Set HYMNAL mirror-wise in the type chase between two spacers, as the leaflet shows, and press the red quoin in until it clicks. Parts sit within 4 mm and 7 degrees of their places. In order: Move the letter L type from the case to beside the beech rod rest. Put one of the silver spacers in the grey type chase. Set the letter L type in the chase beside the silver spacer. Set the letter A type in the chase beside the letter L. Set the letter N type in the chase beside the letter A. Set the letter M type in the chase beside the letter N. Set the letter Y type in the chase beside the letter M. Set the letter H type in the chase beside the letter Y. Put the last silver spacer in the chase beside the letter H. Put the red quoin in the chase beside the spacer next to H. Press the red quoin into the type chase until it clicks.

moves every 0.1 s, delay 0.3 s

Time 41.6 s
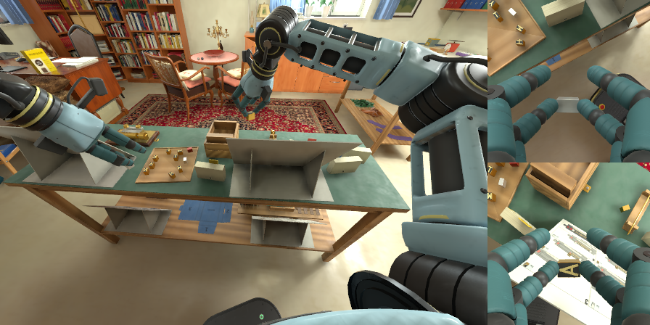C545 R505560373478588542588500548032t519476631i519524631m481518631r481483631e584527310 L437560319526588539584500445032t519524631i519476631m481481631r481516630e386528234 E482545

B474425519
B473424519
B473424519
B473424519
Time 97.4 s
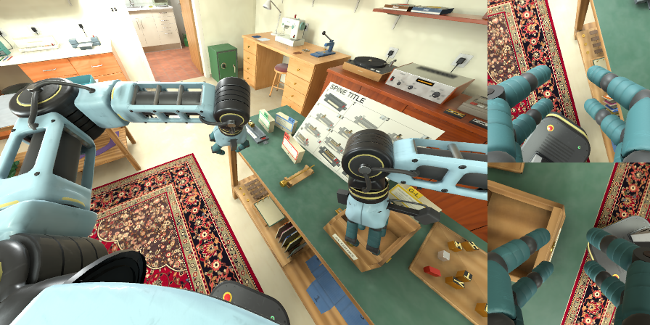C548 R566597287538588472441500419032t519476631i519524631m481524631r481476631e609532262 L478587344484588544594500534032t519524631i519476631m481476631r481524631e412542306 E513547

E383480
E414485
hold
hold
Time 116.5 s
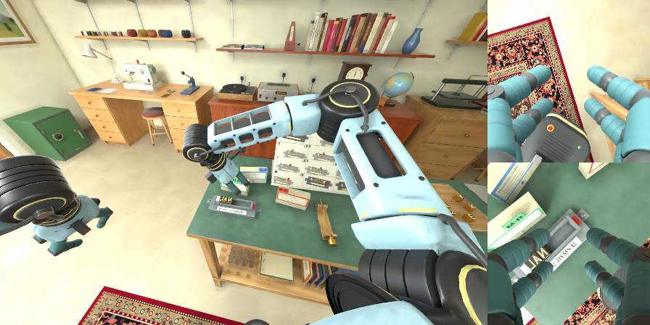C540 R498600343539588526557499418032t519476631i519524631m481524631r481476631e555533325 L409591298459589522547500588032t519524631i519476631m481476631r481524631e388544228 E472540

B465443466
B464442465
B464442465
B466445467
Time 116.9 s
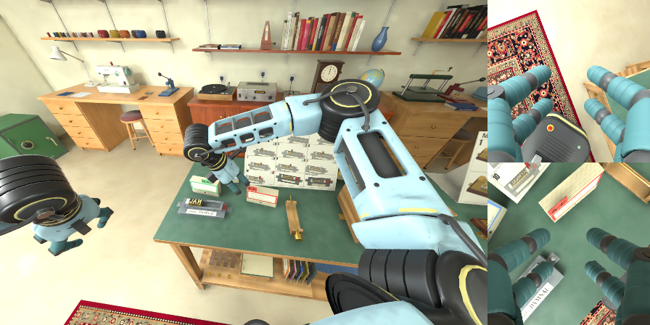C541 R497600343539588526557499418032t519476631i519524631m481524631r481476631e555533324 L408590298459588522548500588032t519524631i519476631m481476631r481524631e387544228 E471540

B469450470
B474457474
B479465479
B485474485
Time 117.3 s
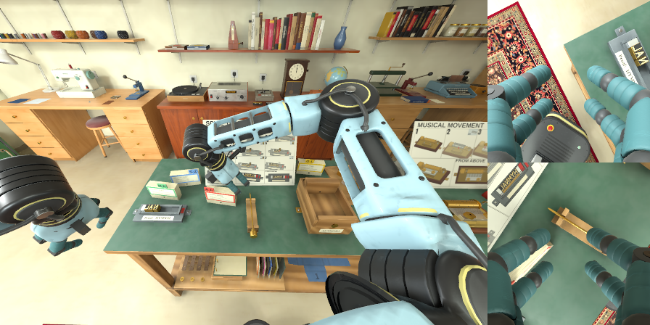C540 R496600343538589526557500418032t519476631i519524631m481524631r481476631e553533324 L408590298458588522547500588032t519524631i519476631m481476631r481524631e385545227 E471540

B492485491
hold
hold
hold
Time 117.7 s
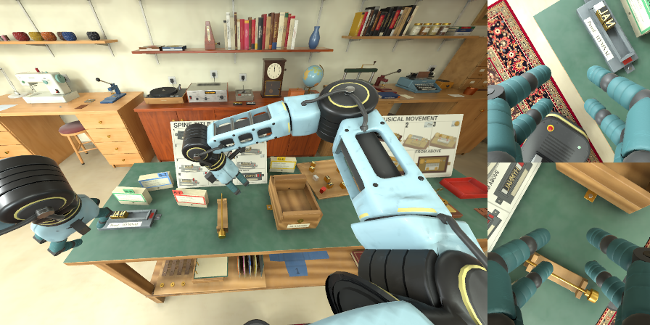C540 R496600343538589526557500418032t519476631i519524631m481524631r481476631e548533325 L407590299458588522547501588032t519524631i519476631m481476631r481524631e382545227 E471540

hold
hold
hold
hold
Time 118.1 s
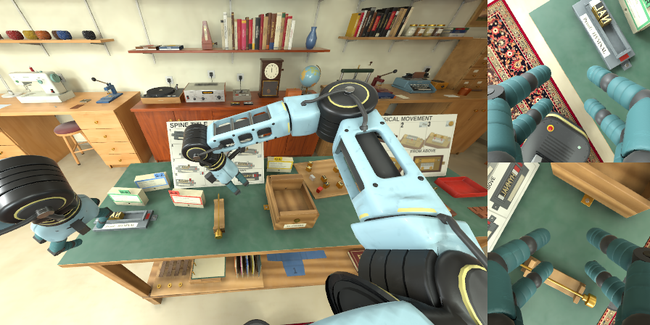C540 R497600343539588526557499418032t519476631i519524631m481524631r481476631e550533325 L408591299459588522547500588032t519524631i519476631m481476631r481524631e384545226 E471540

hold
R507499504
R517498510
R534495522
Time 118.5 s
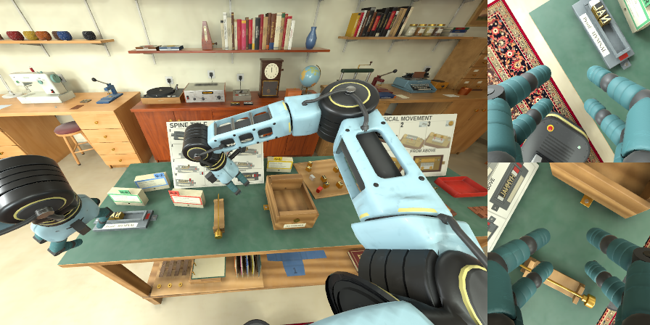C540 R497600343539588526557500418032t519476631i519524631m481524631r481476631e549533325 L408590299459588522547500588032t519524631i519476631m481476631r481524631e383545226 E471540

R548494532
R560492540
R565491544
R568490546501500500500e552505487
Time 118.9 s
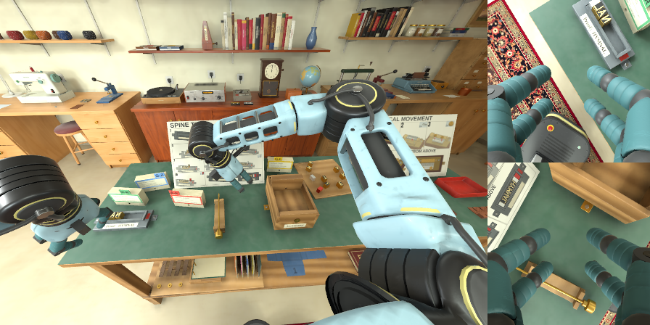C540 R503599348539588526557500418032t519476631i519524631m481524631r481476631e558533325 L408590299459588522547500588032t519524631i519476631m481476631r481524631e383545226 E471540

R568490547
R568493546
R568498545
R566508545
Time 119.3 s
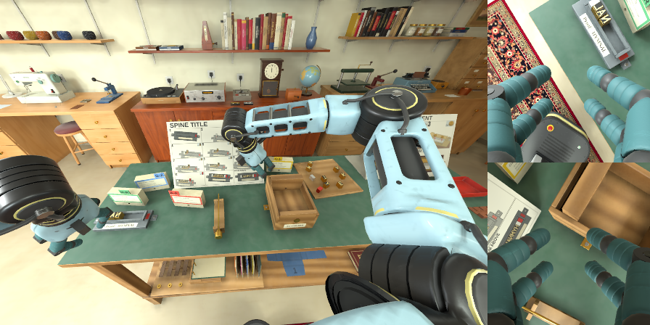C540 R523596362538589526557500418032t519476631i519524631m481524631r481476631e575535321 L408590299459588522548500588032t519524631i519476631m481476631r481524631e383545226 E471540

R565519544
R564528543
R563534542501499499500e515523496
R562536542e510523498
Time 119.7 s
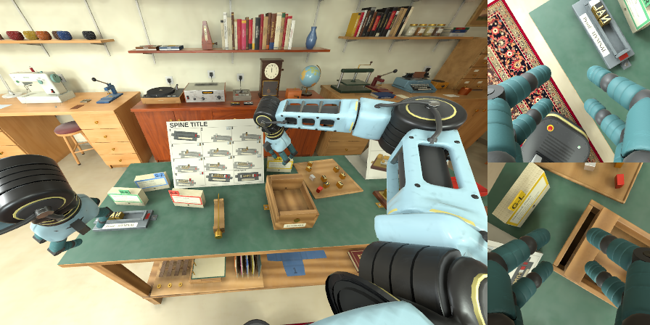C540 R544596377538589526557500418032t519476631i519524631m481524631r481476631e586540317 L408590299459588522548500588032t519524631i519476631m481476631r481524631e383545226 E471540

R562537541
R562538541
R561537540
R554538536
